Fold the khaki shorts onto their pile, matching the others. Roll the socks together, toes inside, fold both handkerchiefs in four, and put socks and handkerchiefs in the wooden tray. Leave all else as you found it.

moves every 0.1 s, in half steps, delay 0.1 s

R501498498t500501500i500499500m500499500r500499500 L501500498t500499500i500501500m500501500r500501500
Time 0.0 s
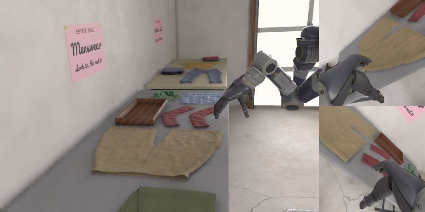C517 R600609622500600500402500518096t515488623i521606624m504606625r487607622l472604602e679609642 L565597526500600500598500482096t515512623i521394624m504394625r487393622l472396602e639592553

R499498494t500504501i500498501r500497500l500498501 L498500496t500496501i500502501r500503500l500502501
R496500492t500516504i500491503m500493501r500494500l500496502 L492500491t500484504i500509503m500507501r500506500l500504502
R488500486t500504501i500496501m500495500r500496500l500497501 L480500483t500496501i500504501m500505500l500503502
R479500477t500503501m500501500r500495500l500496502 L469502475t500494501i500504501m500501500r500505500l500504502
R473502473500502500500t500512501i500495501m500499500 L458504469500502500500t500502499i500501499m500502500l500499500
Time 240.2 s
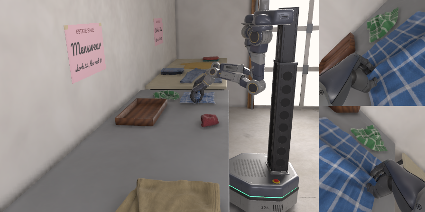C517 R571645796495600501402495519011t516536622i521560624m504564624r487562622l473564609e674607777 L559645741496600501597504478014t516465622i521438624m504435624r487438622l472436609e641608679

R500500500i500498500m500498500r500498500l500498500 L500502497500500503500t500495499m500502500r500502500
R497500500t500503500i500498500m500498500r500498500l500498500 L498502499t500495499i500503500m500503500r500502500l500502500
R497500500500500503500i500497500m500498500r500497500l500497500 L498502499t500496499i500503500m500503500r500503500l500503500
Rt500503500m500497500 L498502499500500503500m500503500
R500500500t500503499i500497500r500497500l500497500 L500502500t500497500i500503500m500503500r500503500l501503500
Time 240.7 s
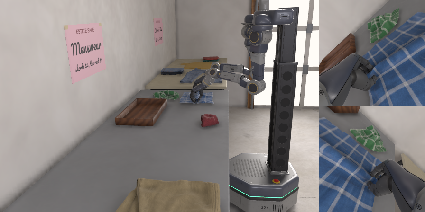C517 R570645796494600501402494519002t516541622i521556624m504561624r487558622l473560609e674607777 L558645741494600502597506478003t516459621i521443624m504440624r487441622l472440609e642608679

R498500499500500503500t500503499i500497499m500497500 L500502500
R497500500t500504499i500496499r500497500l500498500 L498502499500500503500t500497500i499503500m500502500r500503500l500502500
R498500499500500503500m500498500l500498500 L498502499t500496499i499503499m500503500r500503500l500503500
R497500500 L498502499i500504499
Rt500505499i499496499m500498500r500499500l500498500 L497502500t500495499m500502500r500502500l500502500
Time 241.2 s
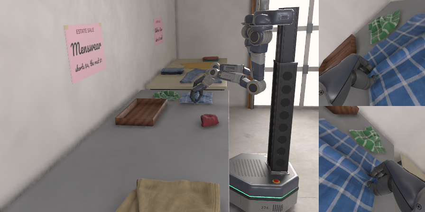C517 R569645796492600501402492519000t516542622i521556624m504557624r487554622l472556609e674607777 L558645742492600502597508478000t516458622i520444624m504443624r487446622l472443609e642608679

R497502500i499495499 L497502500
Rm500498499r500499500 L498502499i500505498m500502499r500502500l500501500
R500502500t501506498i500494498m500498499r500498500l500499500 L498502499t501494498l500502500
R500502500i500494498l500498500 Li499506498
Rm500498500
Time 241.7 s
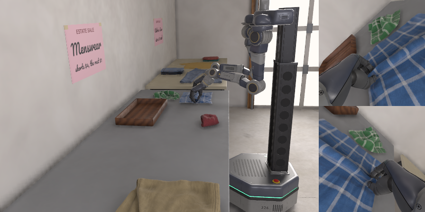C517 R568645797492600501402491519000t515542622i521556625m504556624r487552622l472554609e674607777 L557645742492600502597508478000t516458622i522444625m504445624r487448622l472446609e641608679

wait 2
Rt501507498
Ri500494498r500499500
Rm500498499
Ri500493498
hold
Rl500499500
Rt501508497
R501498498r500499500 L501498498
R501492498 L501492498
R500480500 L498480499
R500470500 L498470499t501494498
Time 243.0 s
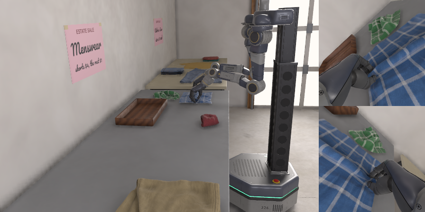C517 R568644797492600501402492519000t516542623i522555625m504554624r487550622l472552609e673607777 L557644742492600502597508478000t516458622i521444625m504445624r487448622l472447609e641608680

R497464500 L498464499
R497460500501500498500 L498462499
R496460499 L496460499m500502500
R494460501498500499500 L494460501500500497500
R494460501 L494460501r500501500
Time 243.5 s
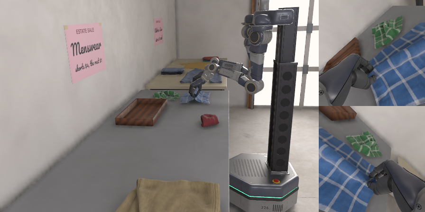C517 R567634797492600502402492518000t516542623i522555625m504554624r488550622l473552609e669608777 L556635742492600502597508478000t515458622i521444625m504446624r487448622l472447609e639608682

R494460501500500497500 L494462501
R493462502 L493462502498500499500i500507498
R492462504 L493460502
R492462504 L492460504500500497500t501493498l500501500
R492462504500500497500 L489462504
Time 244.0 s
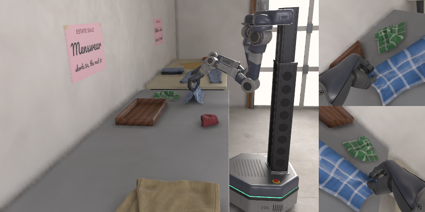C517 R565624798494600501402494519000t516542623i522555625m504554624r488550622l473552609e661609778 L553624742494600501597506478000t516458623i521444625m504446624r487449622l472447609e635607688

R489462504 L489462504
R485464507 L488464506i499507498m500502500r500501500
R481468509500500497500 L481470509500500497500e478486536
R477474511 L474476511t501492497l500501500
R471486513500500497500 L471486513500500497500i499508497r500501500
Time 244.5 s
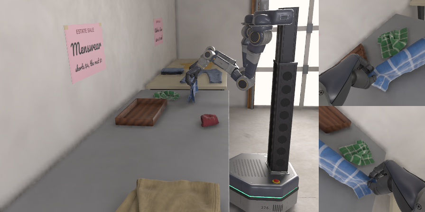C517 R561614800496600501402496519000t516542623i522555625m504554624r488550622l473552609e649608778 L549614744496600501598504478000t516458623i521444625m504447625r487450622l472448609e629604696

R465496514500500497500 L466496512500500497500m500502499
R463500513500500497500 L465498514500500497500t501491497
R466498512 L466498512500500497500
R470498510501500498500 L470498510
R476498509 L476500509
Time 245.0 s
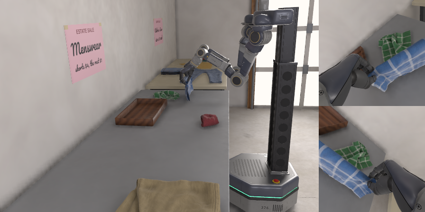C517 R551613804499600500402499519000t516542623i522555625m504554624r488550622l473552609e638605780 L540613749499600500598501478000t515458623i521445625m504447624r487451622l472448609e622600704

R484498505500500500500 L484500505500500500500
R492498501 L492498501
R497498500 L497498500
Re493498492
hold
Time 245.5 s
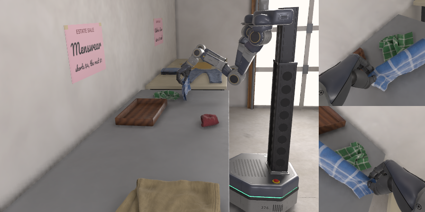C517 R547613805500600500402500518000t516542623i522555625m504554624r488550622l473552609e633604780 L535613750500600500598500478000t515458623i521444625m504447624r487451622l472449609e619598706

hold
hold
hold
hold
hold
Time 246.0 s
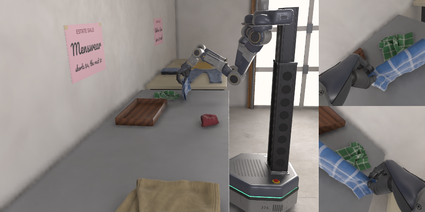C517 R547612805500600500402500519000t516542623i522555625m504554624r488550622l473552609e633604779 L535613750500600500598500478000t515458623i521444625m504447624r487451622l472449609e619598706

R502502497 L502502497
R502506497 L502506497
R504510498 L504510498
R504516498 L504516498
R506522499 L506522499
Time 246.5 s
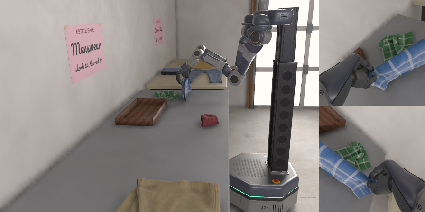C517 R547614805500600500402500519000t516542623i522555625m504554624r488550622l473552609e634604779 L535614750500600500598500478000t515458623i521444625m504447624r487451622l472449609e619598705

R510522497 L508522499
R515518496500500503500 L515518496500500503500
R521514495501500506500 L524514495501500506500
R526510495502500507500 L526510495502500507500
R528508493502500507500 L528508493502500507500
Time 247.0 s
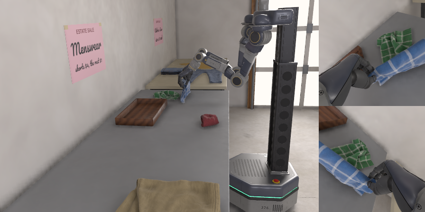C517 R551620805497600500402497518000t516542623i522555625m504554624r488550622l473552609e643607778 L539620750497600501598503478000t515458623i521444625m504447624r487451622l472449609e625602700

R528508493501500506500 L528508493501500506500
R526508495500500507500 L528508493501500506500
R526506495501500508500 L528506493501500508500
R529506494501500508500 L528506496503500510500
R529506494501500508500 L528508493503500510500
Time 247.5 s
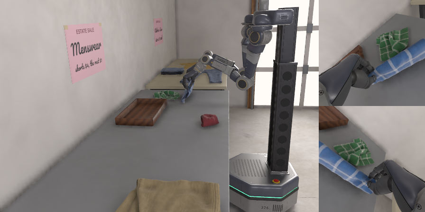C517 R557622803491600502402491518000t516542623i522555625m504554624r488550622l473552609e653608778 L546622748491600502597509478000t515458623i521444625m504447624r487451622l472449609e630605695

R528508493503500510500 L528508493501500508500
R526510492503500510500 L526510495501500508500
R526510495502500511500 L525510493503500510500
R525512496502500511500 L526512495503500512500
R526514495502500511500 L526514495503500512500
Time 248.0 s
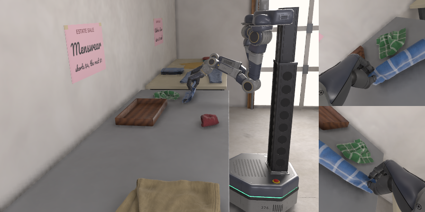C517 R564625802481598503403481518000t516542623i522555625m504554624r488550622l473552609e668608777 L552625747482598504596518478000t515458623i521444625m504447624r487451622l472449609e637608686

R525514493502500511500 L525516493503500510500
R524514495502500511500 L524514495502500511500
R524516495503500512500 L524514495502500511500
R524516495503500512500 L524516495503500512500
R524516495502500514500 L524518495503500512500
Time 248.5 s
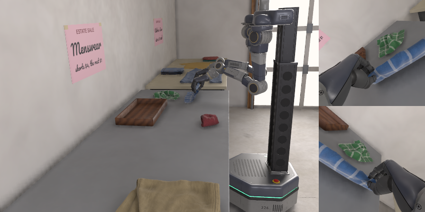C517 R570629801471595506406470518000t516542623i522555625m504554624r488550622l473552609e683605777 L559629746471596506593529479000t515458623i521444625m504447624r487451622l472449609e643609676

R524518495502500514500 L524518495502500514500
R524520495502500514500 L524518495504500515500
R522520494502500514500 L524520495504500515500
R522518494504500515500 L522520494502500514500
R524518495504500515500 L522518494503500512500
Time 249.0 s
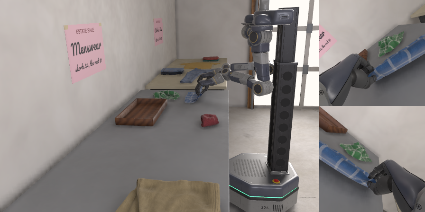C517 R576634800458591507411458517000t516542623i522555625m504554624r488550622l473552609e696599776 L564634745458590509588543480000t515458623i521444625m504447624r487451622l472449609e647608666

R522518497502500514500 L522518497505500514500
R522518497502500514500 L522518497504500515500
R524518495503500517500 L524518495503498517500
R524516495504500518500 L524518495503498517500
R521514495504500515500 L522516497504500515500
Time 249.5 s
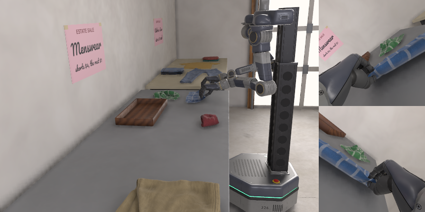C517 R582639799444582510419443515000t516542623i522555625m504554624r488550622l473552609e706592781 L570640744445582512580557482000t515458623i521444625m504447624r487451622l472449609e649607659

R518512496503500512500 L518512496503500512500
R512510497501500508500 L512508497503500510500
R510506497501500506500 L508506496
hold
L503500500
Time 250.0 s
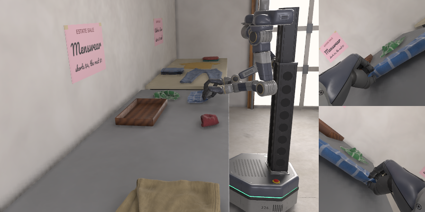C517 R585642798437577512425436514000t516542623i522555625m504554624r488550622l473552609e708591782 L574642743438577514575564484000t515458623i521444625m504447624r487451622l472449609e649606657

hold
hold
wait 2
R501500498498500489500t500506498i499494498m500499500r500501500l500501500 L501498498497500490500t501492497i500507497
R503498500495500476500t500500499i499498499m500502501r500505500l500505500 L502498497494500478500t500498499i500503499m500498500r500495500l500496501
R504496498495500474500t499494501i499503500m500505501r500508500l500509500 L504498498495500474500t500506501i500497500m500494501r500492500l500492501
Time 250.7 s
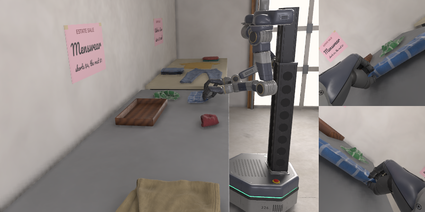C517 R585642798440579512422439514000t516542623i522555625m504554624r488550622l473552609e708591782 L574642743440579513577561483000t515458623i521444625m504447624r487451622l472449609e649606657

R504496498495500474500t500492502i500505500m500506501r500508499l500509500 L503496500496500475500t499508501i500496500m500493501r500492500l501493500
R504496498496500475500t500489502i500509500m500507500r500509500l500507500 L503496500495500476500t500511501i500492500m500492500r500491500l500493500
R504496498497500478500t500494501i500505500m500504500r500506500l500505500 L504496498495500476500t500506501i500496500m500496500r500494500l500494500
R507496500497500478500t500494500i500506500m500505500r500507500l500506500 L507494498495500476500t500507500i500494500m500494500r500492500l500492500
R511496498495500479500i500503500r500504500 L510494497495500479500t500504500r500495500
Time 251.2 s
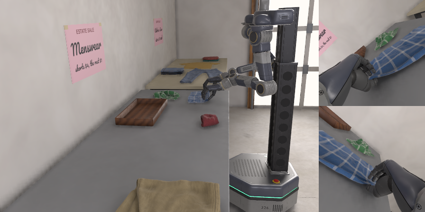C517 R587642798460592508410460517016t515531624i521562625m504562625r488562622l473564609e706593775 L576642743461592509590540480015t515468624i521438625m504438625r487439622l472438609e649607659

R512494497495500479500t500494500i500505500m500505500r500505500l500506500 L512496497497502480500t500505500i500494500m500494500r500494500l500493500
R512494497497500480500t500496500l500503500 L514496498496500482500l500496500
R514494498497500483500t500496500i500504500m500504500r500504500l500504500 L512494497496500485500t500504500i500496500m500496500r500496500l500496500
R512494497498500486500t500497500i500503500m500504500r500504500l500503500 L512494497496500485500t500504500i500497500m500497500r500497500l500497500
R514492498497500488500t500497500i500503500l500503500 L514492495497500488500r500497500l500497500
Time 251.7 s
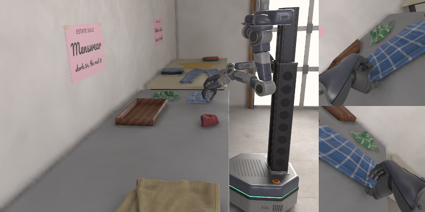C517 R591641797479598504404478518028t515525624i521568625m504568625r487569622l473571609e702595773 L579641742478598505595522479028t515474624i521431625m504431625r487431622l472429609e649607662

R515492496498500489500t500497500i500503500m500502500r500503500l500503500 L515490496498500489500t500503500i500498500m500498500l500497500
R514490495499500492500l500502500 L515490496497500490500
R512488497498500493500t500498500m500501500 L512488497498500493500t500502500i500498500m500498500r500499500
R511486498498500493500m500501500 L510488497499500494500r500499500
R508486499499500494500i500501500m500501500l500501500 L507486498499500494500r500499500l500499500
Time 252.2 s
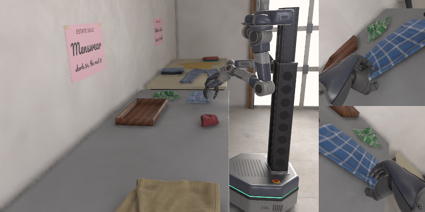C517 R595639796488599502402488519036t515522624i521572625m504572625r487573622l473575609e701596773 L583639741489599503597512478036t515478624i521428625m504428625r487428622l472425609e648608664

R507484498499500494500m500501500 L507484498499500494500r500499500
R507480498 L507480498
R506478499500500497500 L506478499500500497500
R504478498 L506478499
R500480500 L501480496
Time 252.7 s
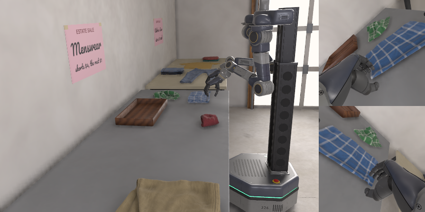C517 R597634796493600501402493519037t515521624i521573625m504573625r487573622l473576609e700597773 L585634741493600502597507478037t515479624i521427625m504427625r487426622l472424609e647608666

R497484500 L496482495
R491476498 L492476494
R484466501 L486466492
R478460503500498500500 L478462489
R468460506 L468460489498502499500
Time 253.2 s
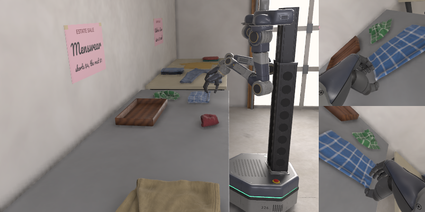C517 R595627796493600501402493519037t515521624i521573625m504573625r487573622l473576609e696599774 L583627739493600502597507478037t515479624i521427625m504427625r487426622l472424609e647608668

R461464509500496497500 L461464489500506497500
R456470512501494496500 L454470491500508497500
R455476517500492497500 L450476493498508499500
R456482520500492497500 L452482494498508499500
R459486519500494497500 L455488497501506498500
